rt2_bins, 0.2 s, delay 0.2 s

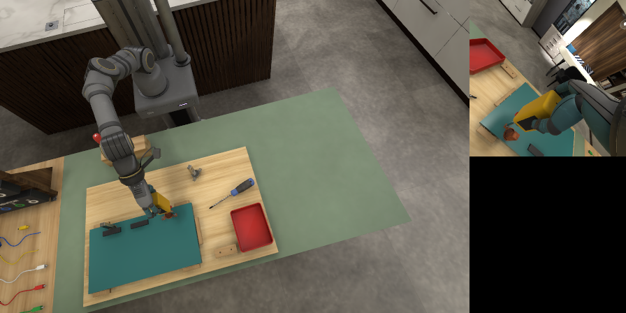R 680 2 1092, -1 0 -100, 100 0 -1, 36, tips 14 14 104, 18 62 105, 3 62 105. Base. Camera 920 246 1774, -43 4 -90, 25 96 -8

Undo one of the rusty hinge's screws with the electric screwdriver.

0 128 128 132 128 128 128 190 128 128 128 128 128 128 128 128 128 128 128 128
